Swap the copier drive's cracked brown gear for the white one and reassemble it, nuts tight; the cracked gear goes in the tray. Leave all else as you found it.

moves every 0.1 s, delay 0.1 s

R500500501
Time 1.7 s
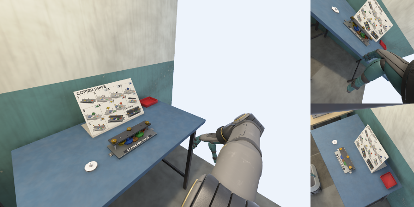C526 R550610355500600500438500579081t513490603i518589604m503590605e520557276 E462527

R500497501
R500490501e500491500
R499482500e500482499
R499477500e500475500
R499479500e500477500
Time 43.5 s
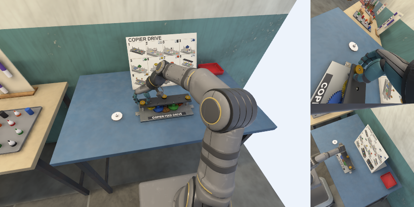C547 R483627371501600499404501528031t512517604i520561605m505560605e536557297 E491547

R500499502501559500500t501500500i500501500
R500499502501553501500e480494475
R500499501501550501500m501501500
R500498501501549501500
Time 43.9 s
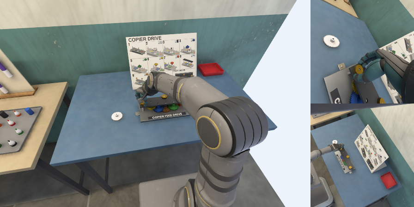C547 R484627371501600499446501584032t513517605i520561605m505561605e530552284 E491547

R501499500500550500500
R501500501500558499500
R501500501501565499500e470509514
R500500501502572499500
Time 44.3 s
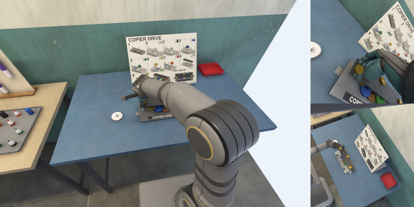C547 R484627370500600498500502600032t513517604i520562605m506562605e525552282 E491547

R500500500502574499500
R500500500501574499500
R501501500500574499500
R501501500499573500500
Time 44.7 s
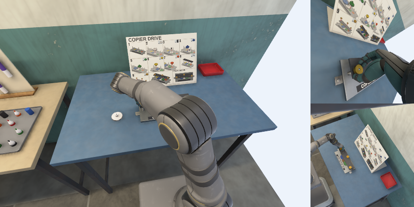C547 R484626371500600500573500569032t513517604i520562605m506562605e512557290 E491547

R501502500499568500500
R501501500500547500500
R501501499500525499500
hold
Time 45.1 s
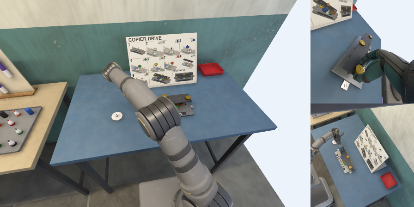C547 R484627371500600500600500499032t513517604i520562605m506562605e501571303 E491547

hold
hold
Rt500501500m500499500
R500499501500499501500t500505500i500495500m500495500
R500499501499497501500
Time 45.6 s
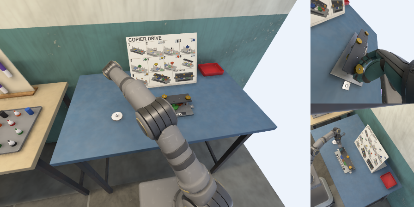C547 R484627371501600500600499491032t513518605i520562605m506561605e500573305 E491547

R500499501499494501500t500505500m500495500
R501499500500490500500t500505500i500495500m500495500
R501499500500483500500t500502500i500499500m500499500
R501499500500475500500t500507498i500497499m499497498
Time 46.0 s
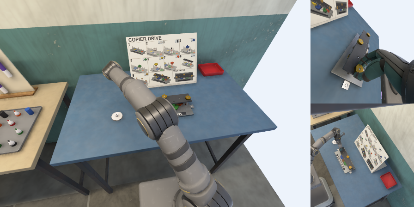C547 R484627371500600500600500499022t513521605i520557605m506556606e501572304 E491547

R501499500500459501500t501512496i499495498m499495497
R501499500500444501500t501513496i499494498
R501499500501432501500i499493499m500494499
R501498500501428500500
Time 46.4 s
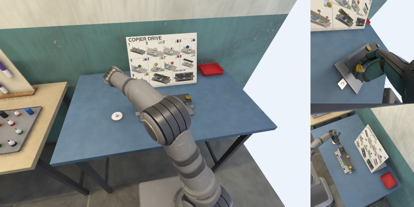C547 R484627371499600499589501545021t513523604i520556605m505555604e506564297 E491547

R501498500501427500500t501514496i499492498m500494498
R501498501500428500500t501517495m500493497
R501498501500433501500t501518494i499491497
R501498502500440501500
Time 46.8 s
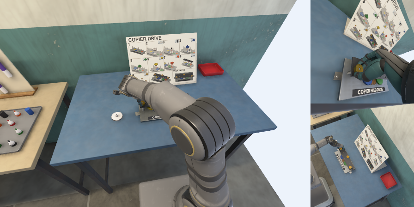C547 R484627371500600499528501596020t513523604i520556605m505555605e519553285 E491547

R500498503501445501500
R500498503501449501500t500516495
R500498503501450500500t500512497i499493498m500495498e517501510
R500498502501449500500t500514496i499493498
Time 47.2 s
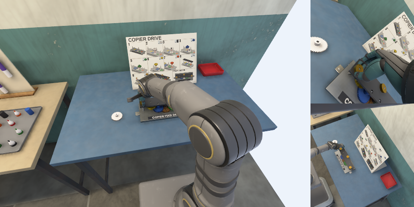C547 R484627371500600499466501594020t513523604i520556605m505555605e526551282 E491547

R500498502500443501500t501516495i499492498m500494498e524507529
R500498501500436502500t501518494i499491498m500493498
R500498500500430502500
R500499500500427502500
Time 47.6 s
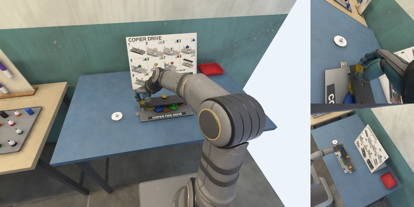C547 R484627371502600499422502562020t513523604i520556605m505554605e533553289 E491547

R501499500500426502500
R501499500499426501500
R501499500500426501500
R500500499500432500500
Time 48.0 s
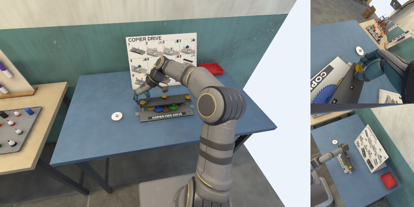C547 R484627371500600500403500474019t513523604i521556605m505554605e538563307 E491547

R501500499499452500500
R501500499499474499500i498490497m500493497
hold
Rt500512497i498493498m501496498
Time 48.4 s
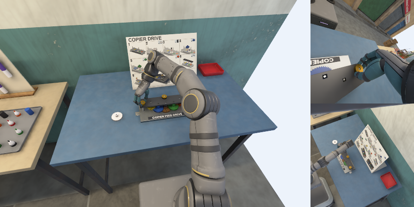C547 R484627371499600500429499429019t513524604i520556605m505554605e533577320 E491547

hold
hold
R501499499500502500500t501506498i500496499m500497499
R501499499500505500500t501500500i501500500m499500500
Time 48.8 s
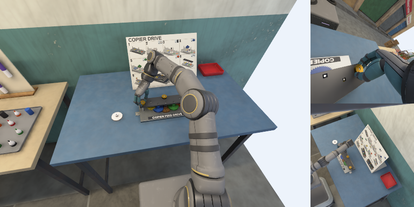C547 R484627371500600500430500429020t512523604i520556605m506555605e532578321 E491547

R501499500500513500500t501499500i500501500m499501500
R501499500500523500500t501499500i500502500m500502500
R502499500500538500500t501499500i500503500m500502500
R502498500500553500500t500497500i500504500m500503500
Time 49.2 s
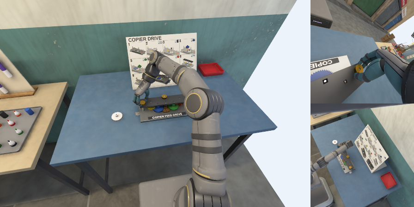C547 R484627371500600500419500441024t512521604i520558605m505557605e534575318 E491547

R501498499500565500500t501496500i500504500m500504500
R500498499500571500500
R499499500500573500500t500498500
R499499501500573500500
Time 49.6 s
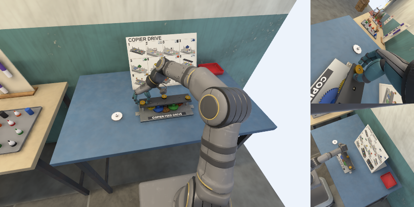C547 R483626371500600500400500509032t513517604i520562605m505561605e538561304 E491547

R500499502500569500500
R500499502500562500500
R500498502501555500500e479492471
R499499501501551500500
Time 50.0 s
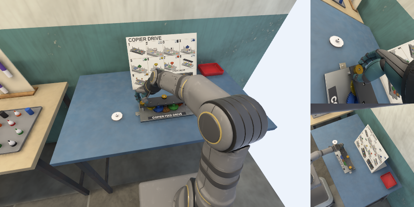C547 R484626371501600499435501576032t512517604i520562605m505561605e532552287 E491547

R499498500501550501500
R500499500500551500500
R501500501500557500500e479503502
R501500501501564499500
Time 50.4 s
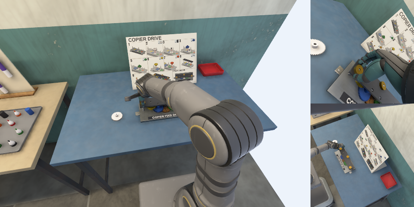C547 R483626371499600498486502599032t512517604i520562605m505561605e527551282 E491547

R500500501501570499500
R500499501501573499500
R500500501501574499500
R501501500500575499500
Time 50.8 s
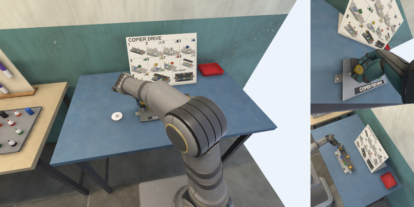C547 R484626371499600499560501580032t512517604i520562605m505561605e517555287 E491547

R501501500499574499500
R501501500499572499500
R501501499499554499500
R501501499499531499500
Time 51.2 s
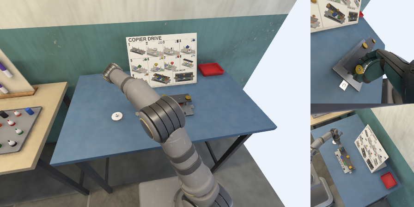C547 R484626371499600500600501509032t512517604i520562605m505561605e503567300 E491547

hold
hold
hold
R501499500501499500500t500502500i500498500m500499500
R500499500501498500500t500505500i500495500m500495500
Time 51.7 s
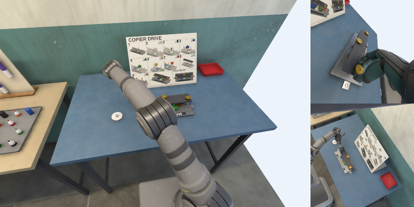C547 R484627371500600499600500491032t512517604i520562605m505561605e500573305 E491547

R500499500501494500500t500505500i500495500
R500500500500490500500t500505500i500494500m500495500
R501500500500483500500t500504500i500495500m500496500
R501500500500475500500t500502500i499498500m500499500
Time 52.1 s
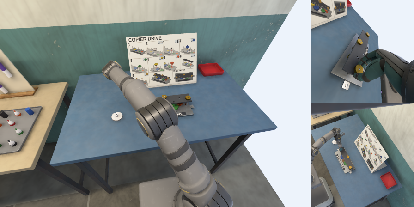C547 R484627371500600500600500497023t513521604i520557606m505557605e501572304 E491547

R501499500500459501500t501508498i499496499m500497499
R500499500500444500500t501514496i499493498m500495498
R500499499500434500500t501517495i499492497m500493497
R501499499500430500500t501518495i499490497m500491497
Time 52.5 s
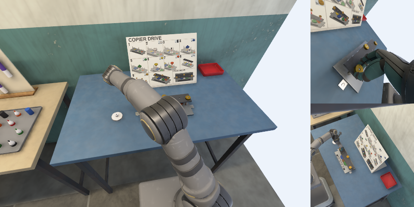C547 R484627371500600500593500536021t513522604i520556606m505555605e506564296 E491547

R501499500500429500500t502518494i498489496
R502498501500429501500i498489497m500491497
R501498501501434501500
R501498502501440501500t501518494
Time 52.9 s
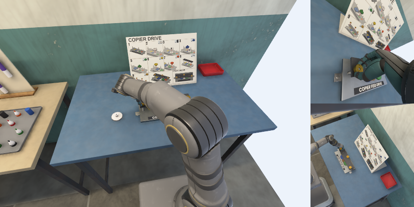C547 R484627371500600499539501592019t513523604i520556605m505555605e519554285 E491547

R500498502501445501500
R500498503500448500500
R500498503501450500500e516501509
R500498502501449500500
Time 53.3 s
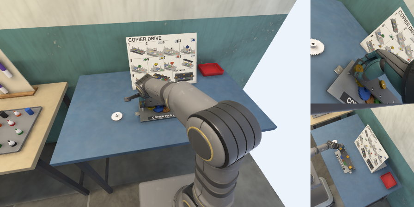C547 R484627371500600499481501598019t513524604i520556605m505555605e526551281 E491547

R500498501501446501500
R500499500500442501500
R500499500500436501500
R500500500500432501500
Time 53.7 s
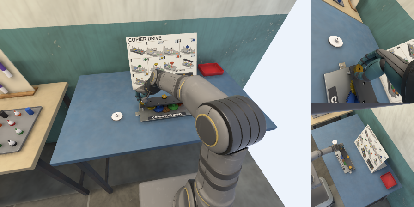C547 R484626371501600500425501566019t512523604i520556605m505554605e531553287 E491547

R500500500500429501500
R501501500500432501500
R501501500500451501500
R501501499500473500500
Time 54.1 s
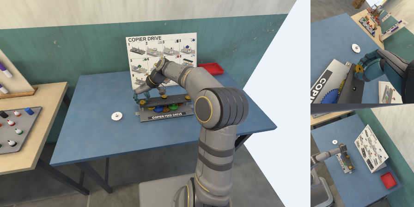C547 R483626371500600500400500494019t512523604i520555605m505554605e535561304 E491547

R501500499
hold
hold
R500488500500504500500
